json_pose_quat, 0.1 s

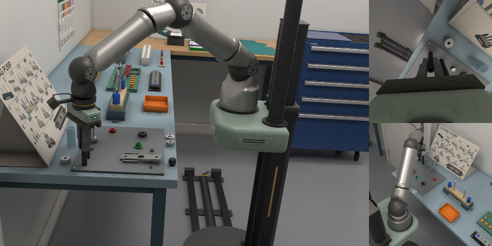R 553 407 63, 0 -1 -100, 64 -77 1, 15. Base. Camera 348 1527 598, -7 -93 -37, -100 4 7
{"arm": {"position": [0.553, 0.407, 0.063], "rotation": [0.004, 0.940, 0.340, 0.000], "gripper": 0.015}, "base": [0.000, 0.000, 0.000]}

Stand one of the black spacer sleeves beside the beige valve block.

{"arm": {"position": [0.553, 0.407, 0.067], "gripper": 0.000}}
